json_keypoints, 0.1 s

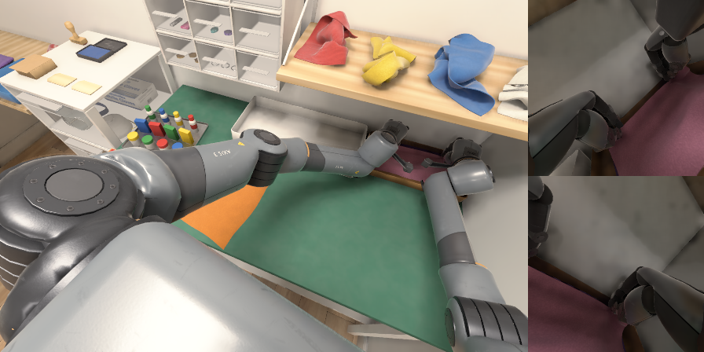R 804 -226 44, 48 -3 -88, 88 -7 48, 0, tips 16 50 120, 24 53 124, 6 56 125, -13 49 121. L 774 -59 41, 46 -8 -89, -88 13 -46, 0, tips 16 -46 121, 24 -56 125, 6 -55 123, -13 -51 121. Base. Camera 111 37 610, 48 29 -83, 52 -85 0
{"right": {"points": [747.0, -222.2, 149.0, 795.4, -225.3, 38.8, 812.9, -226.7, 48.4], "thumb": [15.6, 49.6, 119.9], "index": [24.1, 53.5, 124.0], "middle": [5.6, 56.2, 125.4], "ring": [-12.8, 49.2, 121.4]}, "left": {"points": [719.4, -50.1, 147.8, 765.6, -57.9, 36.8, 783.1, -60.5, 46.1], "thumb": [15.8, -45.8, 121.0], "index": [24.3, -55.9, 124.6], "middle": [5.6, -55.4, 123.2], "ring": [-12.9, -51.1, 121.3]}, "base": [0.0, 0.0, 0.000]}

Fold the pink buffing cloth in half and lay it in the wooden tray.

{"right": {"points": [750.8, -222.4, 144.5, 799.2, -225.6, 34.3, 816.7, -227.1, 43.8], "thumb": [21.6, 72.9, 105.7], "index": [22.1, 34.9, 114.9], "middle": [5.6, 43.3, 119.2]}, "left": {"points": [722.6, -49.5, 143.1, 768.8, -57.3, 32.2, 786.3, -59.8, 41.4], "thumb": [21.8, -73.8, 105.0], "index": [22.4, -35.5, 115.3], "middle": [5.6, -46.8, 119.2], "ring": [-13.0, -51.0, 121.3]}}
